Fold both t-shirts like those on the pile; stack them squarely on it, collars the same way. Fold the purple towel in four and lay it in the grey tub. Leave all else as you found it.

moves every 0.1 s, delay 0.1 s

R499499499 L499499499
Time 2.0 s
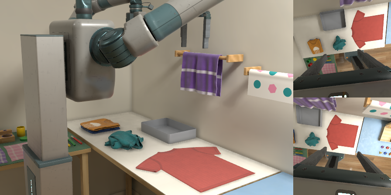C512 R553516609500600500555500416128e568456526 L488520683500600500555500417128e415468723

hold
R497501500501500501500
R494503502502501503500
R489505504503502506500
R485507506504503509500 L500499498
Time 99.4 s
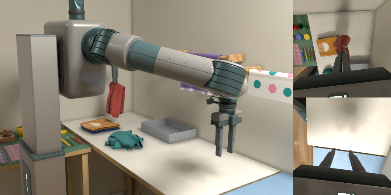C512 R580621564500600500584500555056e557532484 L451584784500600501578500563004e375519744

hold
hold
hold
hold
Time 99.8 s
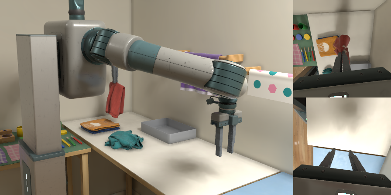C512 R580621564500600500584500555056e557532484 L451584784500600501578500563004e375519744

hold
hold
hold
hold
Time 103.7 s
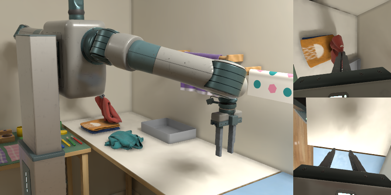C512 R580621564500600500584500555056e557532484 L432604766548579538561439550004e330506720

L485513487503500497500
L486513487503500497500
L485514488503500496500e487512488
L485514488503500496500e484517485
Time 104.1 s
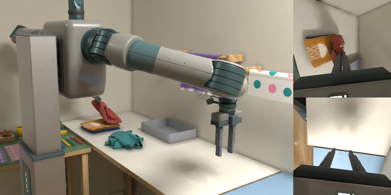C512 R580621564500600500584500555056e557532484 L427609762551576541559435548004e327507717

Re500501500 L486515489e484521483
L489512490502500497500
L492510492
hold
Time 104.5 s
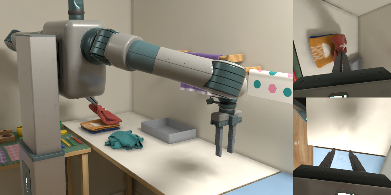C512 R580621564500600500584500555056e557533484 L422614758554573543556431546004e321513712

hold
hold
hold
hold
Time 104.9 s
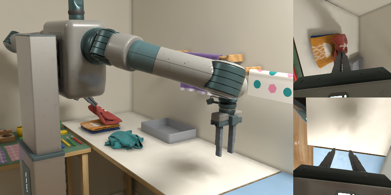C512 R580621564500600500584500555056e557533485 L422615758554572543556431546004e320515710

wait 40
Le498508496
Le492512491
Le492519488
L499499499e491519487
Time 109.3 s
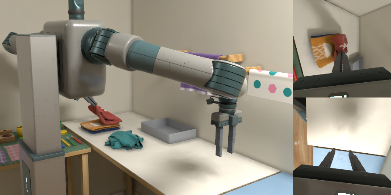C512 R580621564500600500584500555056e557533484 L422615758554572543556431546004e319517709

Le492522486
Le492522486
Le492523485
Le493525484
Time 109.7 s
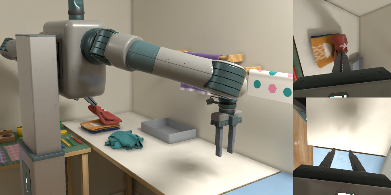C512 R580621564500600500584500555056e557533484 L421615758554572543556431546004e316524704

Le493528482
Le494528482
Le495530481
L500498500501501499500e496531480
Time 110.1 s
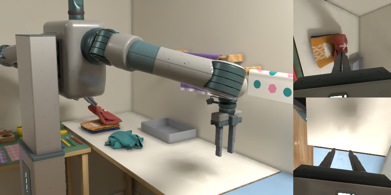C512 R580621564500600500584500555056e557533484 L421615758554572543556431546004e313533698

Le498531481
hold
L499499499500500500500
hold
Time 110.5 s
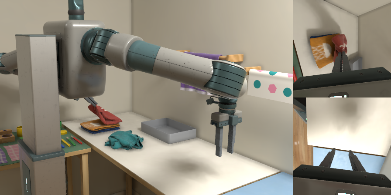C512 R580621564500600500584500555056e557533485 L422615758555572543556430545004e312543692

hold
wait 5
L498502497
L495506495
L492510493
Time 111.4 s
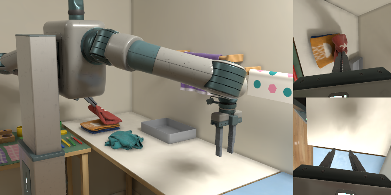C512 R580621564500600500584500555056e557533485 L421616757554572543556431545004e312543691

L490513492500499501500
L489515491
L488517490499500501500
L489518490499500501500
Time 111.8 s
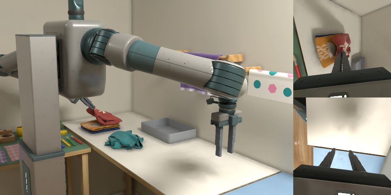C512 R580621564500600500584500555056e557533484 L418621755553573543556431546004e311545688

L489518491
L489518492499499501500e499519482
L489517493e501539466
L490518492499500501500e504547460
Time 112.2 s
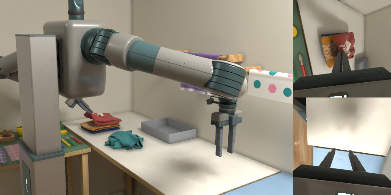C512 R580621564500600500584500555056e557533485 L414627752552574543557433547004e310548684

L491519491499500502500e507546461
L491519492e509538468
L491520493499500502500e510534471
L492520493e510530474
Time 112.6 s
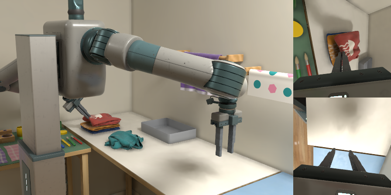C512 R580621563500600500584500555056e557533485 L411634749551575542558434548004e312563671

L492519493499500501500e510526477
L493517494499500501500e509521482
L495513496e508516487
L497507498e505509493
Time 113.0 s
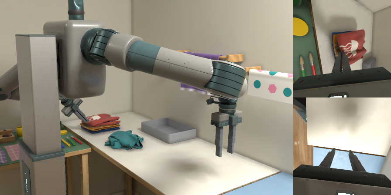C512 R580621563500600500584500555056e557533485 L409641747550576541559435548004e315573662

hold
hold
hold
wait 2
L497497499499500502523e497494506
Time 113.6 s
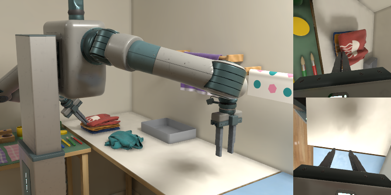C512 R580621564500600500584500555056e557533485 L409642747550577541559436548004e316575660

L495495498498500504526e494488511
L493492496497500504500e491482514
L492491494497500503500e490480512
L491491493498500502500e489478510
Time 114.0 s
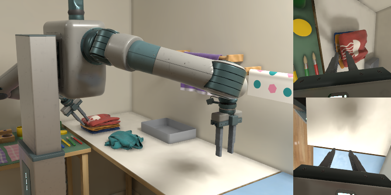C512 R580621564500600500584500555056e557533485 L407640746547579539562439550030e314571663

L491491493498500502504e490478509
L492491493498500502500e490478508
L492492493498500502500e491480507
L494494495
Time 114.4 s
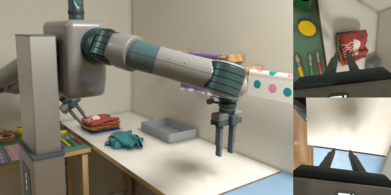C512 R580621564500600500584500555056e557533485 L404637744545582537563442552034e311564666

hold
hold
hold
L501496500500503502503
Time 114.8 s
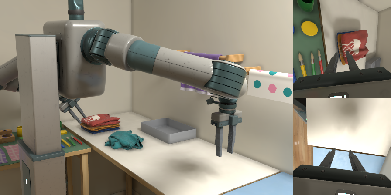C512 R580621564500600500584500555056e557533485 L403636743544582536564443552034e309560667

L502492501499505505505
L504485503499509508500
L505481505498511510503
L506478505498513512500
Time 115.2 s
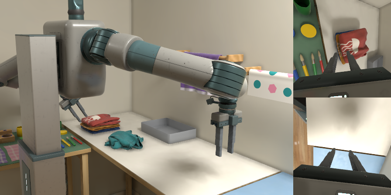C512 R580621563500600500584500555056e557533485 L404633744541585533570448548042e309557672

L507478505498514513504
L508480505498514513500
L508481505497514513503
L507483505497514513500
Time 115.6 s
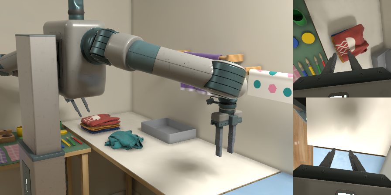C512 R580621564500600500584500555056e557533485 L407626746532591524584460536049e311545689

L507486506497514512500
L507489506498514511500e522465543
L508491506499515509503e523463540
L508493505499517508500e523465536
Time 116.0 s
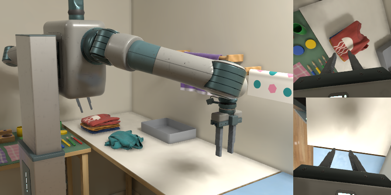C512 R580621564500600500584500555056e557533485 L409621748522596517594474522052e318534704

L509494506499518506500e521473529
L509495507499518505500e519476525
L509494507500518504500e519479522
L508495507500518504500e520486520
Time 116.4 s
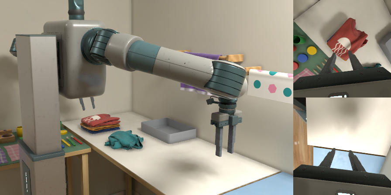C512 R580621564500600500584500555056e557533484 L413620751518598511598482501052e325523715

L509495506500518504503
L509495506500518505500
L509495507500518505500
L509496507500518505500
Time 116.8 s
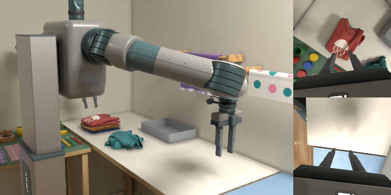C512 R580621564500600500584500555056e557533484 L416618753515599507597487479055e331519721

L509496508499518504500
L509496507499518504500
L509496508499518505503
L510497507500518505500
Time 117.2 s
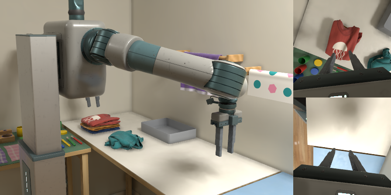C512 R580621564500600500584500555056e557533484 L419617756511599503591491459056e337518726

L510497508500518505500
L510498508500518504500
L510498508500518504500
L510498508500518504500
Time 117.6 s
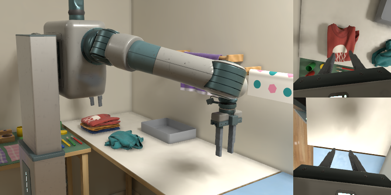C512 R580621564500600500584500555056e557533484 L423617759506600501580496440058e344517731

L510498508500518504503
L508498507500515504500
L507498505500511503500
L504498502500506502500
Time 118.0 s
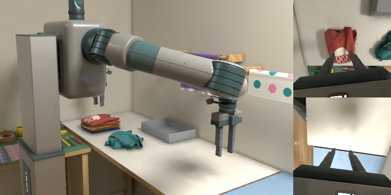C512 R580621564500600500584500555056e557533484 L427616762501600500566499425061e351516735

L501499500500503501500
L499499499
hold
hold
hold
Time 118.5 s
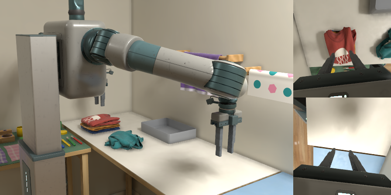C512 R580621564500600500584500555056e557533484 L427616763500600500563500422061e353516736

hold
L504502502500500500495
L509506504500500500487
L516512507
L521518509500500500491e532498515
L523522510e535499514
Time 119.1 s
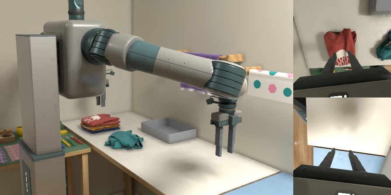C512 R580621564500600500584500555056e557533484 L430618764500600500563500422048e357516738

L522523510501500499491e536499514
L518526509e533503511
L516527509501500499496e530506509
L513529507e527512507
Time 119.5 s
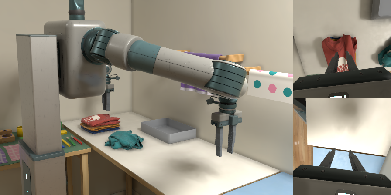C512 R580621564500600500584500555056e557533484 L438627768500600500563500422030e369516743

L511530506e525515506
L507527504e520515504
L505521503
L502511501501500500497
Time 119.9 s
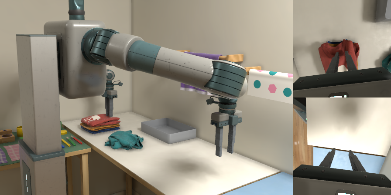C512 R580621564500600500584500555056e557533484 L442637770500600500563500422026e377520745

L500504500500500500496
hold
hold
L500499499
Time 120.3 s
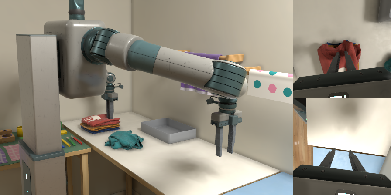C512 R580621564500600500584500555056e557532484 L443640771500600500563500422022e379522745

hold
L500499499501500500503
hold
hold
L499500499500500500497
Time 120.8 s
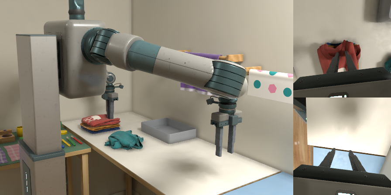C512 R580621564500600500584500555056e557532484 L443640771500600500563500422025e379522745

L499501499
hold
hold
L500500500
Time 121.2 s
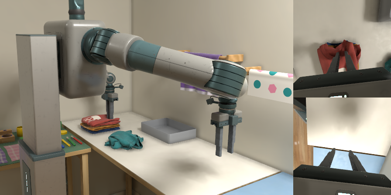C512 R580621564500600500584500555056e557532484 L443641771500600500563500422022e380522745

hold
L499500499500500499503
L499500499
hold
L500500499500500500497
hold
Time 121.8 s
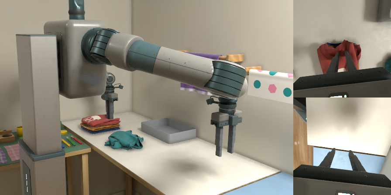C512 R580621564500600500584500555056e557532484 L443641771500600500563500422025e379522745

hold
hold
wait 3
L499500500500500500503
L499501500
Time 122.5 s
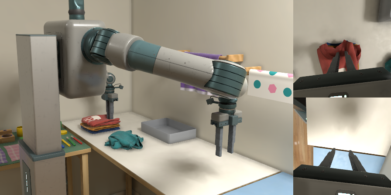C512 R580621564500600500584500555056e557532484 L443641771500600500563500422022e380522745

L499503500
L499504499500500500497
hold
hold
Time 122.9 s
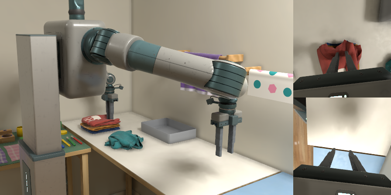C512 R580621564500600500584500555056e557532484 L443642771500600500563500422024e380522745

hold
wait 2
L499500499500500500506
hold
L500500499
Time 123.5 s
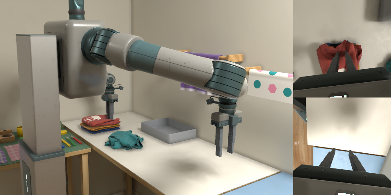C512 R580621564500600500584500555056e557532484 L443643771500600500563500422028e380523745

hold
L500500500500500500509
L499500499
hold
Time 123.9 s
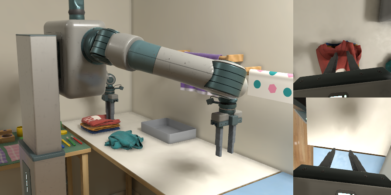C512 R580621564500600500584500555056e557532484 L443643771500600500563500422037e381523745

L499500499
L499500500500500500509
hold
L500500499
hold
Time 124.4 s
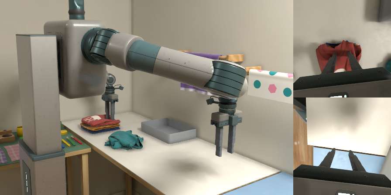C512 R580621564500600500584500555056e557532484 L443643770500600500563500422045e381523745

L500500499501500500508
hold
hold
hold
